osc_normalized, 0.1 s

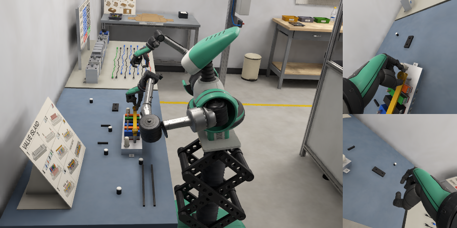R 379 -418 225, 0 2 -100, 100 0 0, 16, tips 17 25 106, 17 68 108, 7 44 74, -10 40 66, -21 39 59. L 401 -128 112, 0 0 -100, -76 65 0, 6, tips 4 -30 125, 27 -57 126, 7 -44 70, -10 -42 62, -21 -41 56. Base. Camera 421 1564 897, -11 -89 -44, -99 9 7

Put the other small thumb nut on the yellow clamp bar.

[0.000, 0.000, 0.000, 0.000, 0.000, 0.000, 0.67, 0.000, 0.000, 0.000, 0.000, 0.000, 0.000, 0.000, 0.000, 0.000, 0.000, 0.000, 0.000, 0.000, 0.000, 0.000, 0.000, 0.000, 0.000, 0.000, 0.000, 0.000, 0.97, -0.036, 0.054, 0.008, 0.030, -0.051, 0.016, 0.000, 0.000, 0.000, 0.000, 0.000, 0.000, 0.000, 0.000, 0.000, 0.000, 0.000, 0.000]
